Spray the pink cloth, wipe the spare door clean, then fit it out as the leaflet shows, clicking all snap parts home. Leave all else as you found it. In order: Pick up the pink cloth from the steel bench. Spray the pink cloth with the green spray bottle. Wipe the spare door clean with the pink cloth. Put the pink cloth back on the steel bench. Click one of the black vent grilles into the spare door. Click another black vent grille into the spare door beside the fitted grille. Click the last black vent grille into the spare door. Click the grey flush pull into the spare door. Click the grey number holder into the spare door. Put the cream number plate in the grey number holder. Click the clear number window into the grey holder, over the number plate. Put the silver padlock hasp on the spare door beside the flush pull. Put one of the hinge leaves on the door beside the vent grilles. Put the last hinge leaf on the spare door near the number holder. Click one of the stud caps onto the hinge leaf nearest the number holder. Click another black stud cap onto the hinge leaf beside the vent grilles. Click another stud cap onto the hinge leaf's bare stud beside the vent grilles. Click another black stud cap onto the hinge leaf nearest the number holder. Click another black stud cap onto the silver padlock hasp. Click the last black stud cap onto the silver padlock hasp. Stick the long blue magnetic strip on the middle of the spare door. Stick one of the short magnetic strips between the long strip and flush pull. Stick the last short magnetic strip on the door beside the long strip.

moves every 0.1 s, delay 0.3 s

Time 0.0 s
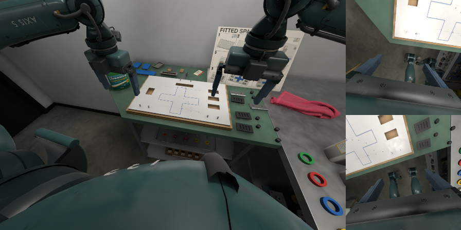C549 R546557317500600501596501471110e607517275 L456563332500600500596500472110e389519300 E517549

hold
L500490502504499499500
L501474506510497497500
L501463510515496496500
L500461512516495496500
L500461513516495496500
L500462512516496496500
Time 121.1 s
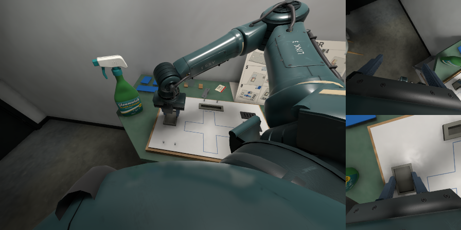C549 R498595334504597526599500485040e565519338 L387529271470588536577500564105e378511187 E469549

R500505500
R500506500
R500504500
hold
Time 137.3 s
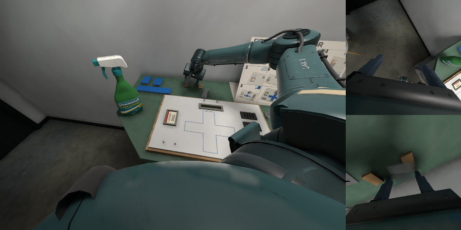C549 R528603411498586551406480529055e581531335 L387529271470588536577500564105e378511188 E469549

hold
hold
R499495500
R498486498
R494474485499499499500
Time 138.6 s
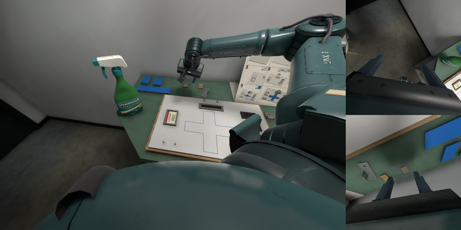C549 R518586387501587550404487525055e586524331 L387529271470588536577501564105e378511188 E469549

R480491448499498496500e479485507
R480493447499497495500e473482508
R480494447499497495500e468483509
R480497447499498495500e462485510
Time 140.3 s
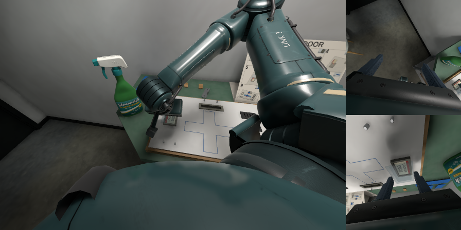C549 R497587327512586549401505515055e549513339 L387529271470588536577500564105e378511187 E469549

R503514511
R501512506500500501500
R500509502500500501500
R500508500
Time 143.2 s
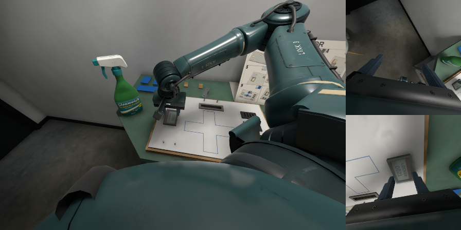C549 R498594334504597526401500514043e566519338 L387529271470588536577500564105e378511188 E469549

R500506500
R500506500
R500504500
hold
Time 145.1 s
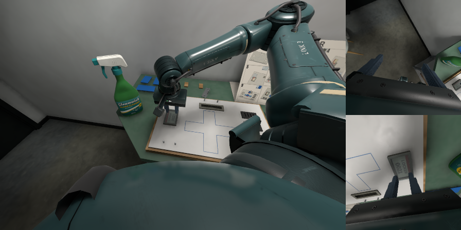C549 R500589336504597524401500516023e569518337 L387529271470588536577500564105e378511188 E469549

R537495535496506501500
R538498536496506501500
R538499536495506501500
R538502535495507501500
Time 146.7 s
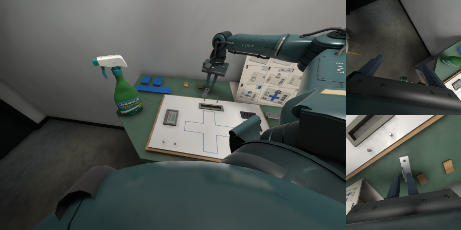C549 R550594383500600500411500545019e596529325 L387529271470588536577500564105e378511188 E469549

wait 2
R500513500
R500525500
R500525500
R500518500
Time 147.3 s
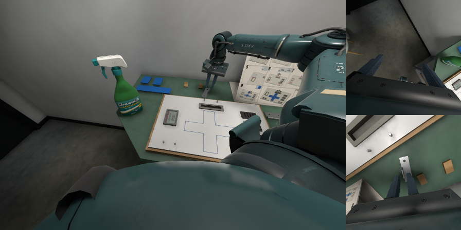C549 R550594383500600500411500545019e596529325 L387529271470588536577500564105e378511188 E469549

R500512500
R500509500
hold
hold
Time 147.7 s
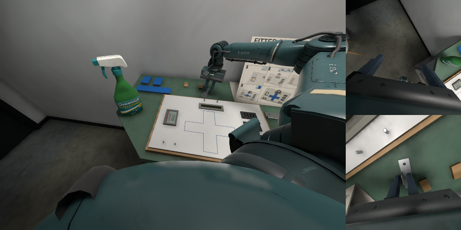C549 R549603383500600500411500545019e595531326 L387529271470588536577500564105e378511188 E469549

hold
R500502500500500500481
hold
hold
hold
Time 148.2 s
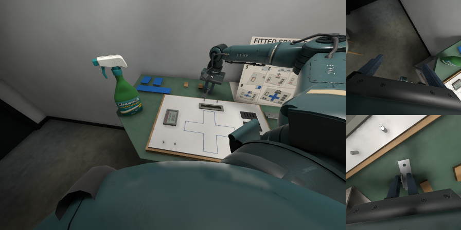C549 R549605384500600500411500545018e595531326 L387529271470588536577500564105e378511188 E469549

hold
hold
hold
hold
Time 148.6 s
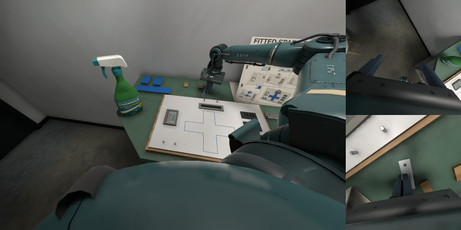C549 R549605384500600501411499545003e595531326 L387529271470588536577500564105e378511188 E469549

R501493499
R501485499499499500500
R500482499500492500500
R500486498500485500500
R500489496500481500500
R501491494500480500500
R501491493500480500500
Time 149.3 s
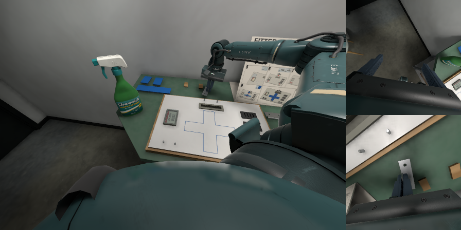C549 R550600383500600500409500541003e596531325 L387529271470588536577500564105e378511188 E469549

R501491493500481500500
R501491493500481500500
R501492492499481500500
R501493492499481500500
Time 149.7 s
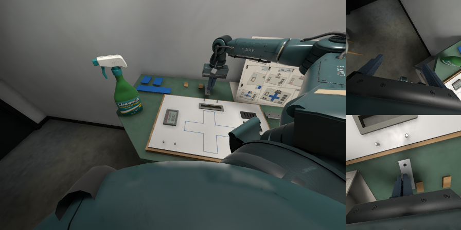C549 R550596381500600500401500513003e598531324 L387529271470588536577500564105e378511188 E469549

R501493492500481500500e505498495
R501493492500480501500e506498494
R501492491500481501500
R502493491499481500500
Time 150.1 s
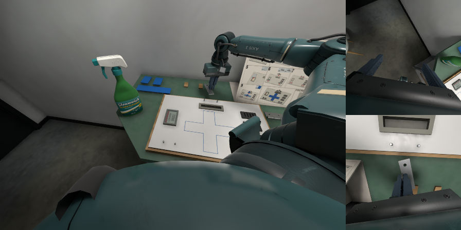C549 R550593378500600500401500485003e600531322 L387529271470588536577500564105e378511188 E469549

R502493491499481500500
R501494491500481500500
R501494491500480500500
R501494491500480500500
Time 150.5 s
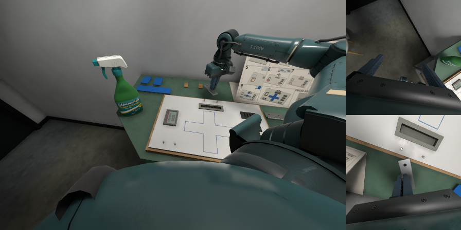C549 R551590374500600500411500454003e603532319 L387529271470588536577500564105e378511187 E469549

R501494491500481500500
R502494490500481500500
R502494490499481500500
R502495490499481500500
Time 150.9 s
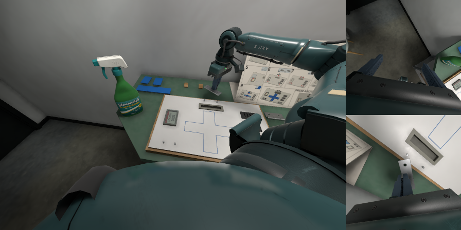C549 R552587370500600500428500430003e605533316 L387529271470588536577500564105e378511187 E469549

R501495490500481500500
R502496490500481501500
R502498490499481500500
R501502491499481500500
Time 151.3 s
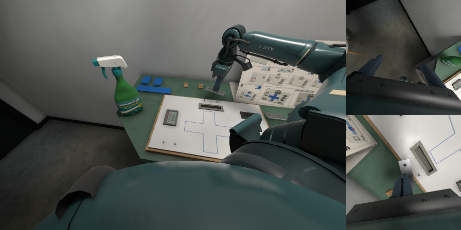C549 R553585365500600500451500413003e608534314 L387529271470588536577500564105e378511187 E469549

R501505493500482500500
R501509495500488500500
R500511498
R500509499
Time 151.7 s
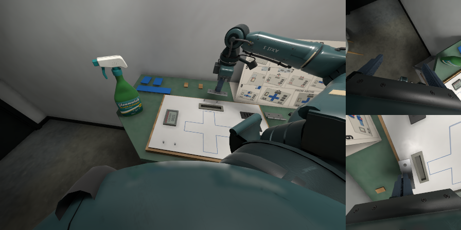C549 R553584362500600500474500403003e609535312 L387529271470588536577500564105e378511187 E469549

hold
hold
hold
hold
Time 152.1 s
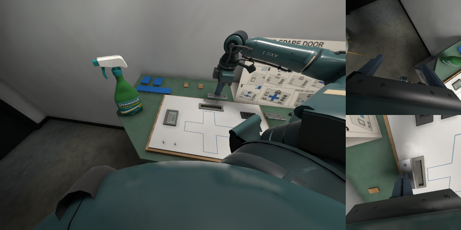C549 R553588360500600500484500401003e610536311 L387529271470588536577500564105e378511187 E469549

R493502502
R487505504500500501500
R486509504
R489512503
R494511501
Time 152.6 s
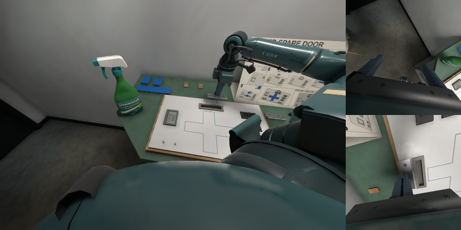C549 R552589361500600500484500401003e609535312 L387529271470588536577500564105e378511187 E469549

R498509500
R500509500501500500500
R500509500
R500509500
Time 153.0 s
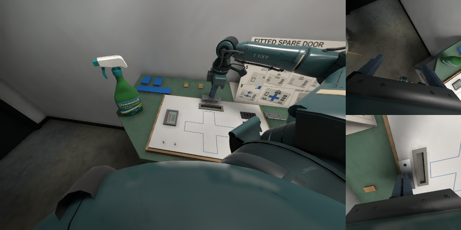C549 R548594362500600500484500401003e606535315 L387529271470588536577500564105e378511187 E469549

R500509500
R500506500
hold
hold
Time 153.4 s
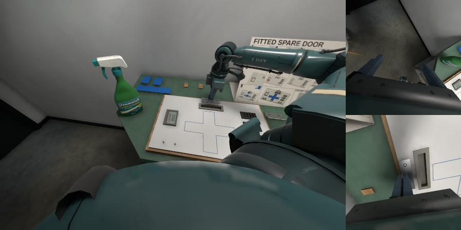C549 R548597362500600500484500401003e606535315 L387529271470588536577500564105e378511187 E469549

hold
R500502500500500500510
hold
hold
hold
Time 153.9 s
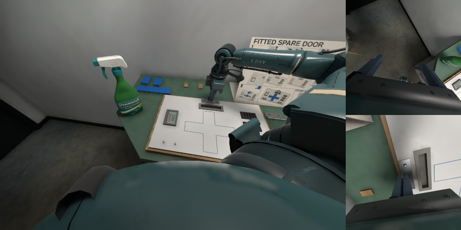C549 R548598362500600501484501401003e606535315 L387529271470588536577500564105e378511188 E469549

R500496499
R500486499
R500473500
R500465500
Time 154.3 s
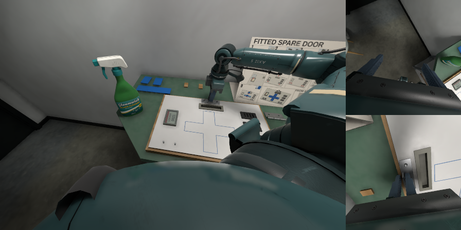C549 R548598362499600501484501401012e606535315 L387529271470588536577500564105e378511187 E469549

R500461500
R500460500
R500469501
R500485500
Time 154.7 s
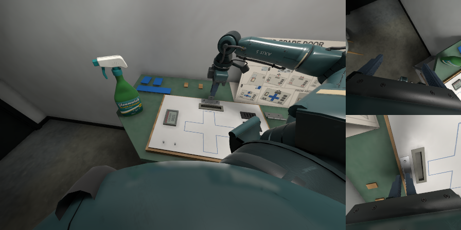C549 R548584362499600501484501401013e607534315 L387529271470588536577500564105e378511187 E469549

hold
hold
hold
hold
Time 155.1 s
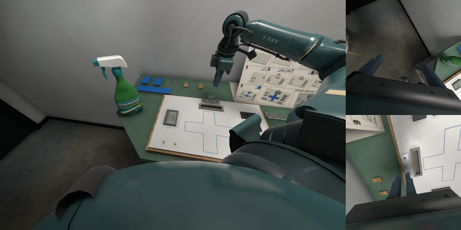C549 R548576362500600501484501401013e606533315 L387529271470588536577500564105e378511187 E469549

B500500497
B499500489
B498501477
B496502465
B496502454
R500500500 B495502444
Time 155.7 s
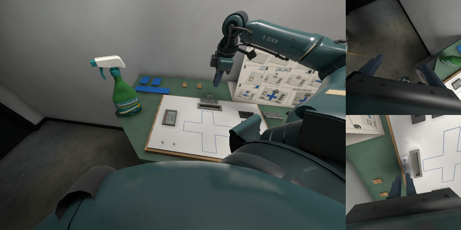C549 R548576362500600501484501401013e605533316 L387529271470588536577500564105e378511186 E469549

B494502435
B494503428
B494503425
B493503422
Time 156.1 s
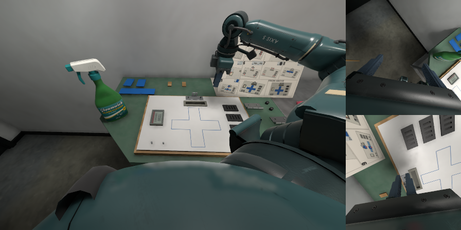C549 R548576362500600501484501401013e606533315 L387529271470588536577501564105e378511187 E469549

B493503422
B493503423
B493503426
B494503430
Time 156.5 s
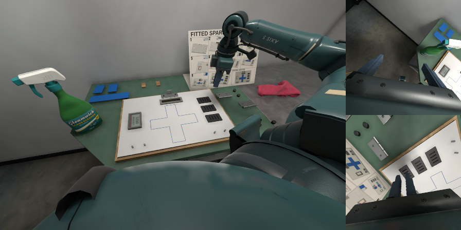C549 R548576362499600501484501401013e603533318 L387529271470588536577501564105e379511184 E469549

B495503438
B496502448
B496501458
B497501469
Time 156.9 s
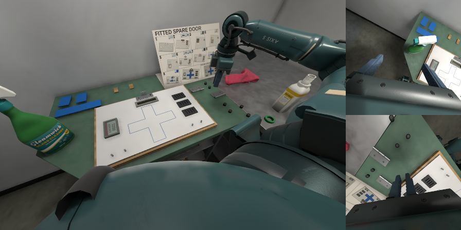C549 R548576362499600501484501401013e604533318 L387529271470588536577501564105e379511185 E469549

B498501481
B499500492
hold
hold
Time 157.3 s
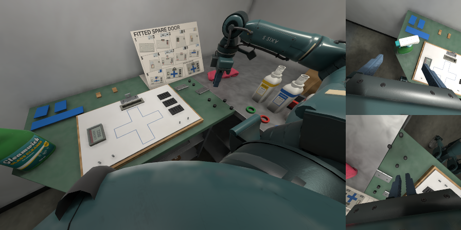C549 R548576362499600501484501401013e605533316 L387529271470588536577501564105e378511187 E469549

hold
R500500502500501500540
R498498510500507498540
R497497519499514495540
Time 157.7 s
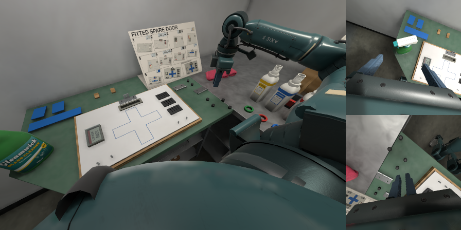C549 R548576362500600501484501401013e606533315 L387529271470588536577500564105e378511187 E469549

R496501524498517494540
R495506525498518494540
R495510524498518494540
R495511524498518495540
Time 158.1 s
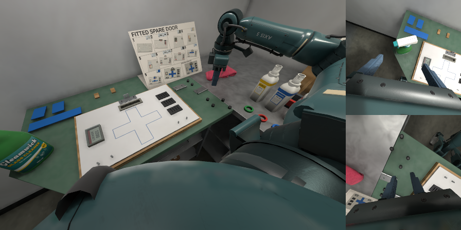C549 R547576369505600499468500405045e601530321 L387529271470588536577500564105e378511187 E469549

R496513524498517495533
R496513523497517495500
R495515522497517495500
R495516520497517495500
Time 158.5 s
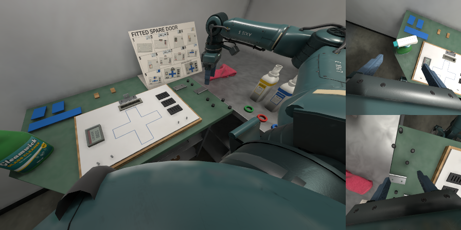C549 R545579378511599493447500415076e593528327 L387529271470588536577500564105e378511187 E469549

R496519518496518496500
R497520515496517497500
R498518508498510498500
R499514503
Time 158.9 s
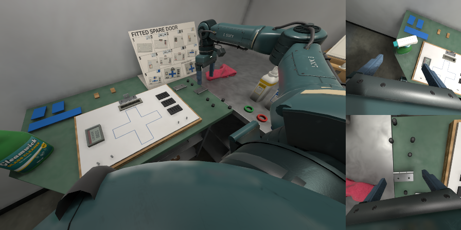C549 R542586387515598484427500432096e581528334 L387529271470588536577500564105e378511187 E469549

R500508500
hold
hold
hold
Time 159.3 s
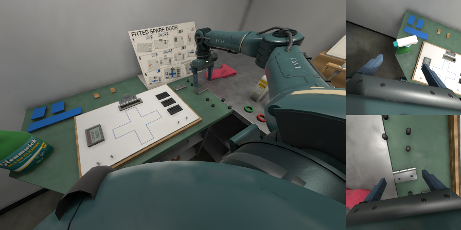C549 R542593390515597479419500441096e573532338 L387529271470588536577500564105e378511187 E469549

hold
R501507498
R502515496e503502499
R503519495
R502517496
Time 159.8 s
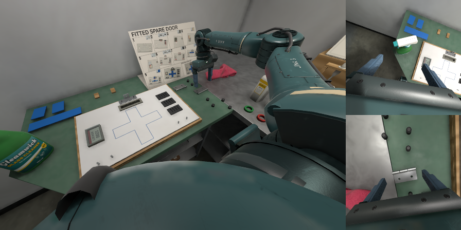C549 R542594390515597480419500441096e574532338 L387529271470588536577500564105e378511187 E469549

R501517498
R500515500
R500511500
R500506500
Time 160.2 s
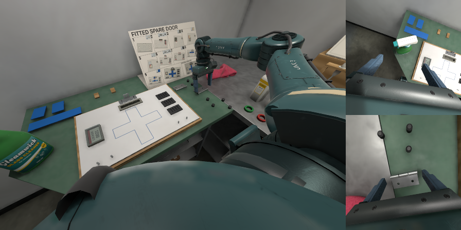C549 R543602388515597480419500441096e575534338 L387529271470588536577500564105e378511188 E469549

R500503500
hold
hold
R500500500500501500470
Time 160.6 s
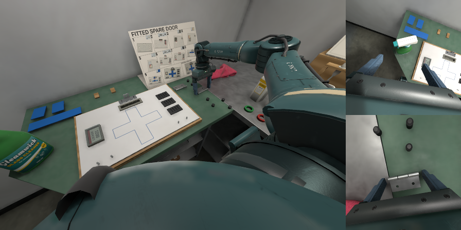C549 R543605388515597480419500441096e574535338 L387529271470588536577500564105e378511188 E469549

hold
R500500500500500500500
hold
hold
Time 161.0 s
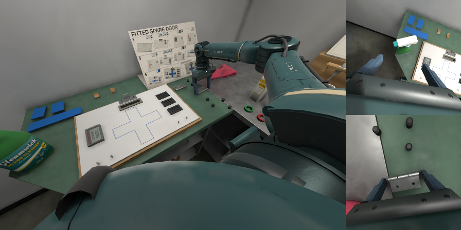C549 R543605388515597479419500442088e574535338 L387529271470588536577500564105e378511187 E469549

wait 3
R500491500
R499481497
R494471486
R488467473500501500500
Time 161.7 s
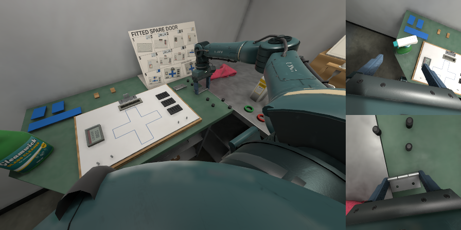C549 R543605388515597479419500441079e575535338 L387529271470588536577500564105e378511187 E469549

R484470462
R482476456499501500500
R481481453499501500500
R480484453499502500500e511493493
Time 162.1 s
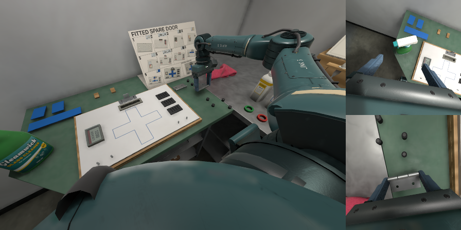C549 R539593380515597480418501442079e582530334 L387529271470588536577500564105e378511187 E469549

R479486451
R479487450
R479490450499501500500
R479492451
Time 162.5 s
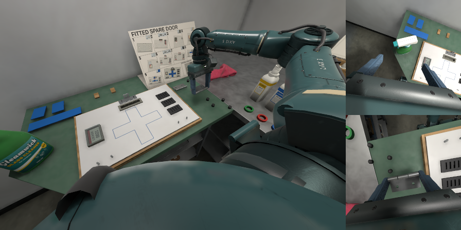C549 R533586363515597480418501443079e586528331 L387529271470588536577501564105e378511187 E469549

R478495450499501500500
R478498450
R480507453500502500500e489495506
R483516459
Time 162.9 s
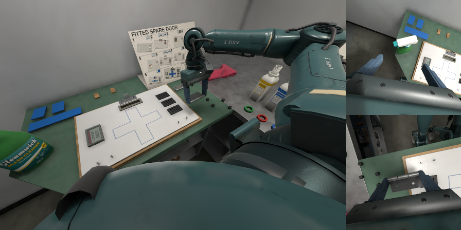C549 R524582342515597479417501444079e588527331 L387529271470588536577501564105e378511187 E469549

R489518474
R496515490
R500509498
R500503500
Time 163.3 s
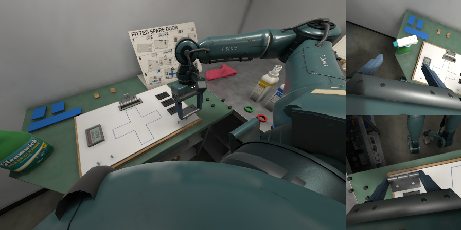C549 R516586321515597480416501446079e582526334 L387529271470588536577500564105e378511187 E469549

hold
hold
hold
R497502504
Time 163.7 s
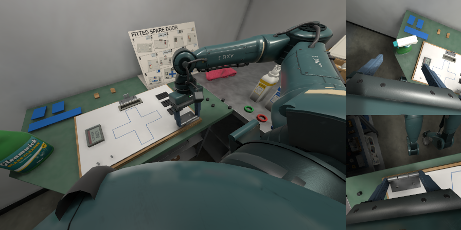C549 R515589320514597479416501446079e582527334 L387529271470588536577500564105e378511187 E469549

R495505507
R495509507
R496511505500501501500
R498510503
R499508501
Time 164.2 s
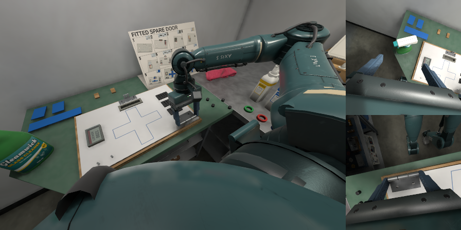C549 R514590322514597479416501446079e581528334 L387529271470588536577500564105e378511187 E469549

R500508500
R500509500
R500510500
R500510501
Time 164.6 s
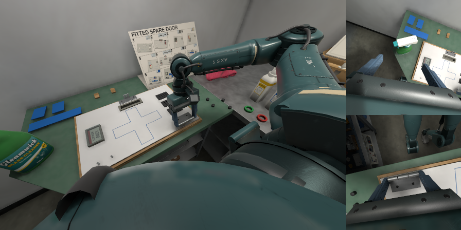C549 R513595323513597479415500447079e580530335 L387529271470588536577500564105e378511187 E469549

R500505501
hold
hold
R499501501500500500510
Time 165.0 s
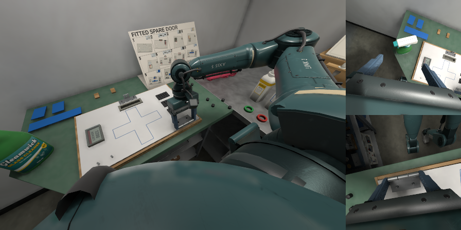C549 R513598323513597478416500446079e580531335 L387529271470588536577500564105e378511187 E469549

hold
hold
hold
R501499499
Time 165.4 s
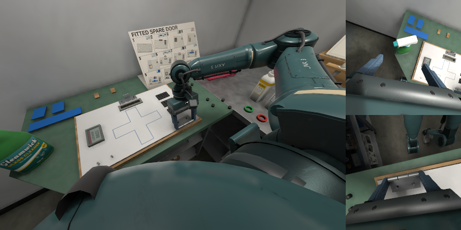C549 R513599323513597478416500446088e579531335 L387529271470588536577500564105e378511187 E469549

R501490499
R500479503
R499472516502500501500
R499472532503500502500e502487497
